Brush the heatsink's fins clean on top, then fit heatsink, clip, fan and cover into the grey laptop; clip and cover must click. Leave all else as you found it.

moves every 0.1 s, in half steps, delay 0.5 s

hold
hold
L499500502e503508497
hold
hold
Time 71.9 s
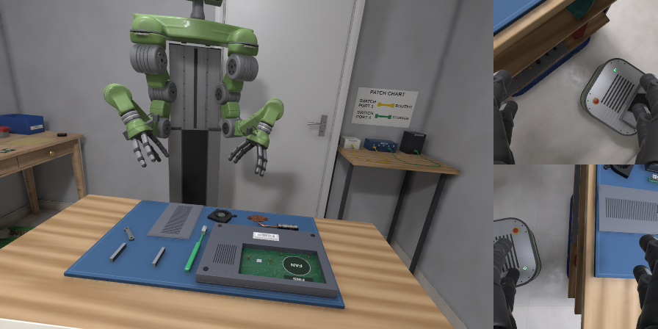C517 R426569471555582485499482402126t518426647i518574647m482574647r482426647e403555546 L508576492462588471428492569126t518574647i518426647m482426647r482574647e490553567

R499498502 L500498500
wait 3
B503504498
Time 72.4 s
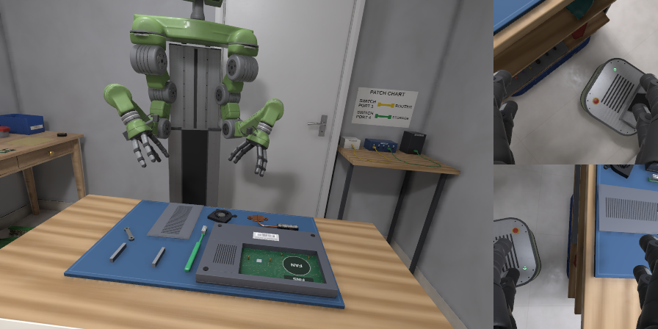C517 R426569470555582485500482402126t518426647i518574647m482574647r482426647e403556546 L508576492462588471428492569126t518574647i518426647m482426647r482574647e490554567

B509511494
B518521489
B526530484
B533538480
B538544477
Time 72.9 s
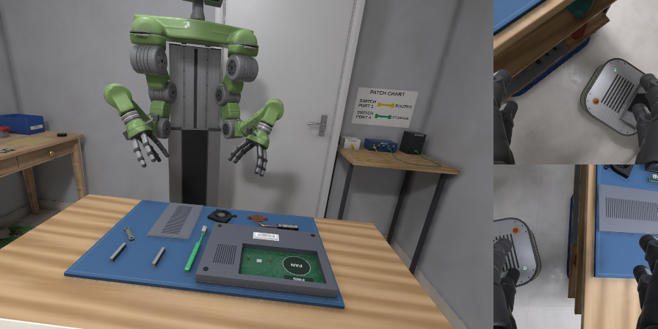C517 R426569470555582484499482402126t518426647i518574647m482574647r482426647e403556546 L508576492462588471429492570126t518574647i518426647m482426647r482574647e491554566

B542549475
B544551473
B544551473
B543550473
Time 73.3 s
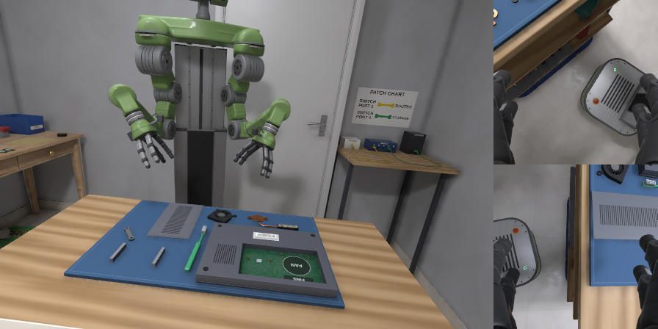C517 R437569464554582482494482402126t518426647i518574647m482574647r482426647e416556541 L520576481461588473432492573126t518574647i518426647m482426647r482574647e504554558

B541547475
B537542477
B531536481
B524529485
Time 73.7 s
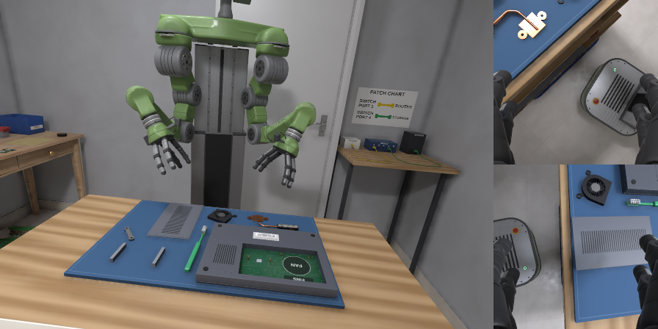C517 R455569452552582478487482403126t518426647i518574647m482574647r482426647e438556531 L539576463458588476438492578126t518574647i518426647m482426647r482574647e528554541

B516519490
B508509495
hold
hold
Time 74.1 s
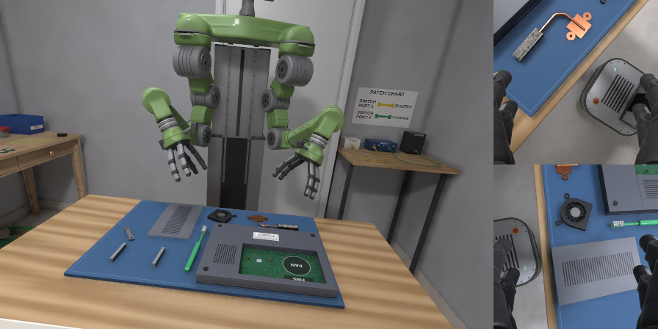C517 R468569441550583475481482403126t518426647i518574647m482574647r482426647e457556520 L552577446457588479443492582126t518574647i518426647m482426647r482574647e547554524

hold
hold
hold
hold
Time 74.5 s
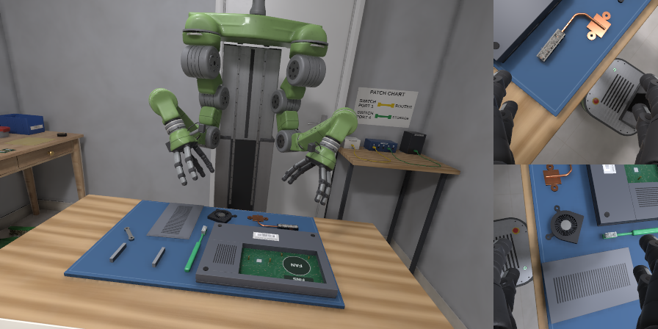C517 R470569439550582474479482404126t518426647i518574647m482574647r482426647e463555517 L555576443457588479444492583126t518574647i518426647m482426647r482574647e552554520

hold
hold
hold
R499502502 L499502502
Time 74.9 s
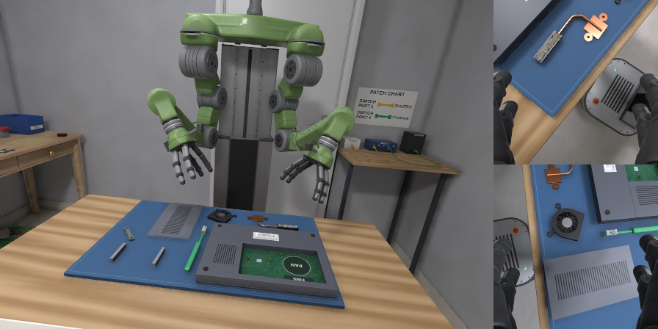C517 R469569439550582474480482404126t518426647i518574647m482574647r482426647e462556517 L554576444457588479444492582126t518574647i518426647m482426647r482574647e552554520

R500512500e500514500 L500512500e500514500
R500528500e500530500 L500528500e500530500
R500540500e500540500 L500540500e500542500
R502540501e500542500 L500540500e500542500
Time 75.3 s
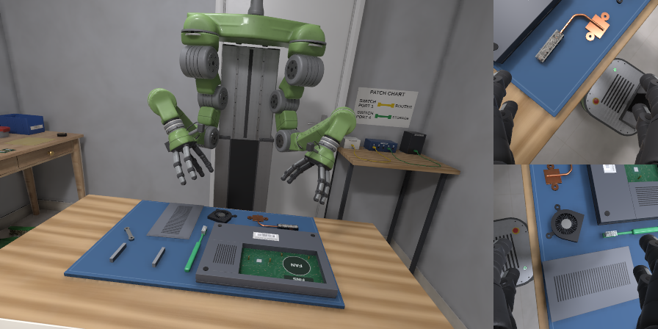C517 R470569439550582474480482404126t518426647i518574647m482574647r482426647e462556517 L554576443457588479444492582126t518574647i518426647m482426647r482574647e552554520

R501530503e500532500 L499530502e500530500
R499512502
hold
hold
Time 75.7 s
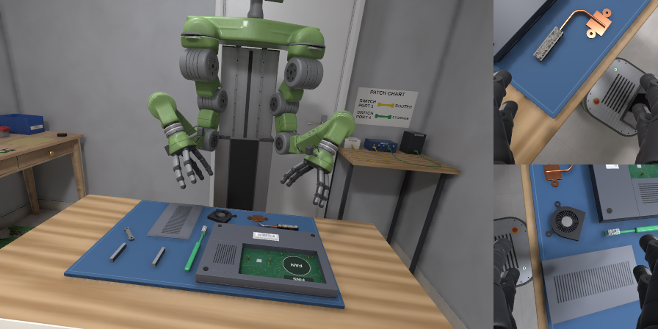C517 R470575439550582474480482404126t518426647i518574647m482574647r482426647e463561517 L554583443457588479444492582126t518574647i518426647m482426647r482574647e552559520

hold
hold
L500500489499502497500t500496500i500504500m500504500r500496500
L497500475500504496500t500490500i500510500m500510500r500490500
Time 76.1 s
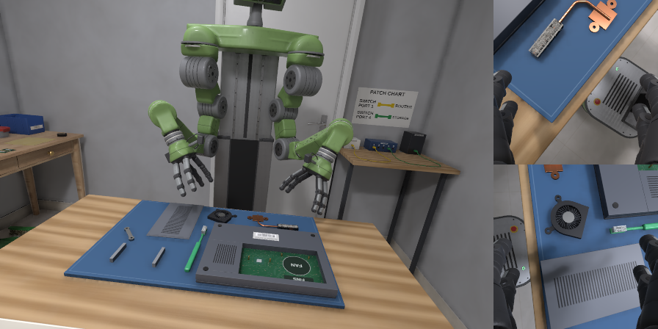C517 R470578439550582474480482404126t518426647i518574647m482574647r482426647e462565517 L554585443457588479444492582126t518574647i518426647m482426647r482574647e552563520

L490500455499510491500t500488500i500512500m500512500r500488500
L483500441499514487500t500490500i500511500m500511500r500489500
L472500431498516484500t500493500i500511500m500511500r500489500
L460498428499518482500t500495500i500511500m500511500r500489500
L442498440500522478500t500495500i500511500m500511500r500489500
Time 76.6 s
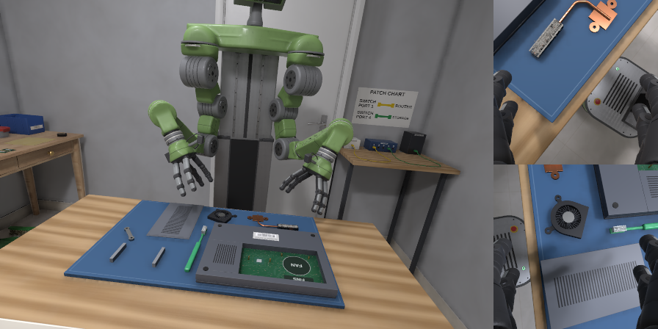C517 R470578439550582474480482404126t518426647i518574647m482574647r482426647e462565517 L554585441458588479445493583122t518569647i518431647m482431647r482569647e553563518

L430498459501524477500t500494500i500511500m500511500r500489500
L422500486501526477500t500493500i500511500m500511500r500489500
L422500512501528477500t500492500i500511500m500511500r500489500
L428500536503530477500t500491500i500512500m500512500r500488500
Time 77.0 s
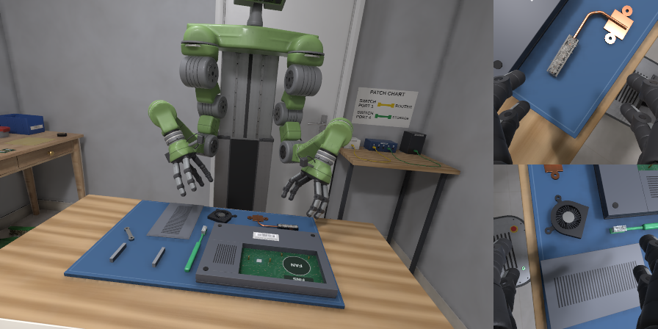C517 R470578439550582474480482404126t518426647i518574647m482574647r482426647e462565517 L549586427466593484455499589096t518558647i518445647m482445647r482555647e558563505

L436500552505530476500t500491500i500512500m500512500r500488500
L445500556507530477500t500491500i500512500m500512500r500488500
L455500549506530479500t500491500i500505500m500505500r500495500
L468500532506522485500t500488500i500506500m500506500r500494500
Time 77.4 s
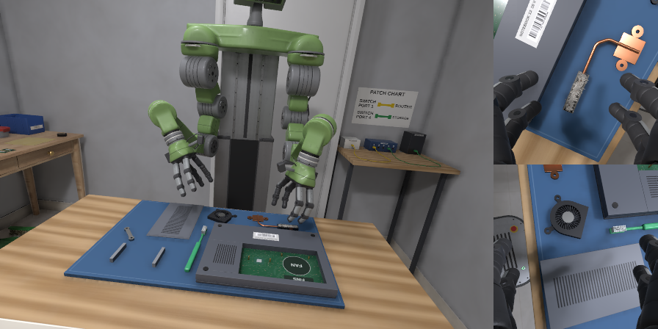C517 R470578439550582474480482404126t518426647i518574647m482574647r482426647e462565517 L536586422478597490470503595078t518551647i518457647m482457647r482543647e555560497

L479502515504514491500t500488500
L490500504502508494500t500495499i500510498m500510498r500490498
Lt500483494i500528490m500528490r500472490
Lt500497499i500503499m500503499r500497499
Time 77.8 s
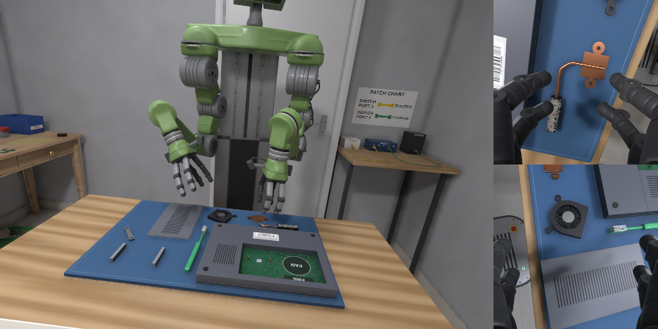C517 R470578439550582474480482404126t518426647i518574647m482574647r482426647e462565517 L523586433495600498494502600051t518538647i518471647m482471647r482529647e552554500

Lt500500501i500492502m500492502r500508502
L499502502
L500514500
L502528501e502512505
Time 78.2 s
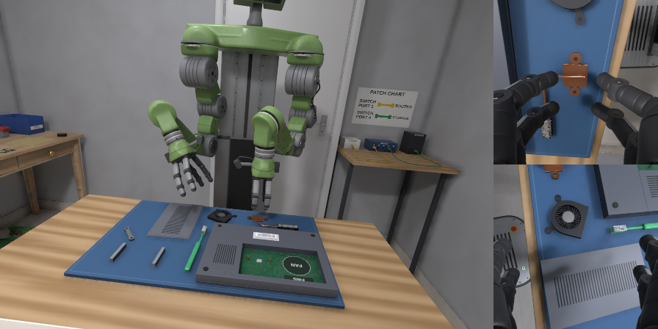C517 R470578439550582474480482404126t518426647i518574647m482574647r482426647e462565517 L520587435501600500501500600026t518525645i518483644m482483644r482517644e551552500

L502542501e505514509
Re500500500 L501552503e504522510
L501544503
L499526502499500502500
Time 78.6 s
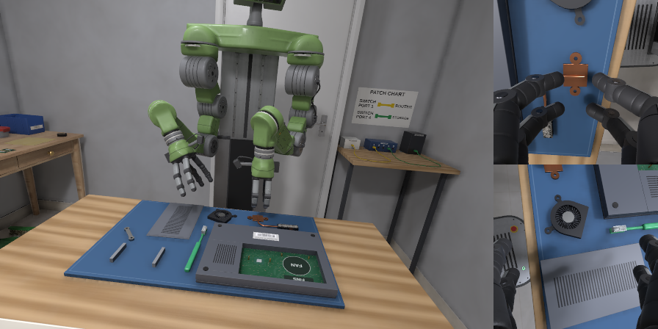C517 R470578439550582474480482404126t518426647i518574647m482574647r482426647e462565517 L520588435501600500501500600033t518525646i518476646m482476646r482524646e551553499

L499512502
hold
hold
Lt500498500i500502500m500502500r500498500
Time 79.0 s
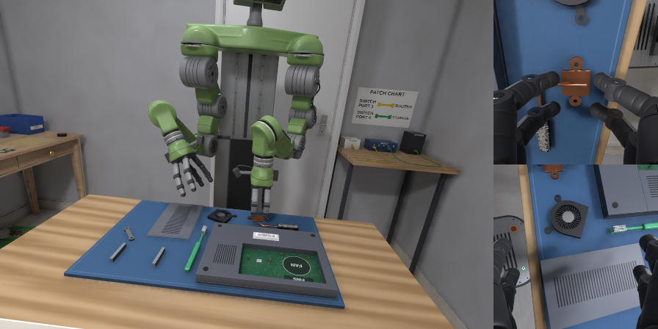C517 R470578439550582474480482404126t518426647i518574647m482574647r482426647e462565517 L520597435501600500501500600034t518525646i518475646m482475646r482525646e552557501

Lt500495500i500504500m500504500r500496500
Li500505500
Lt500496500i500505500m500505500r500495500
Lt500501500i500499500m500499500r500495500
